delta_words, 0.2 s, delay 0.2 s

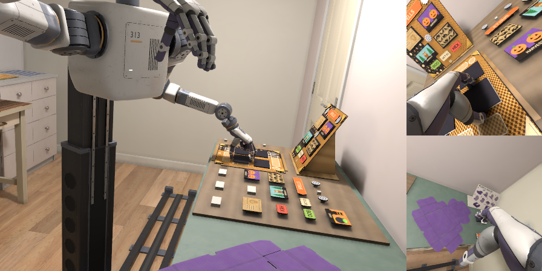R -33 39 669, 0 100 0, 82 0 -57, 96, tips 15 -12 123, 21 106 124, 4 106 125, -13 107 122, -28 104 102. L 221 490 1485, 0 100 0, -99 0 14, 70, tips 15 -5 124, 24 -90 125, 6 -89 125, -9 -41 65, -21 -39 58. Base. Camera 517, 3 26 96, 99 -10 0

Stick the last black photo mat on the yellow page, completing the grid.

R right 0t500500500 L up 3 open 5t500503500i500499500m500497500r500501500l500500500 B500500500
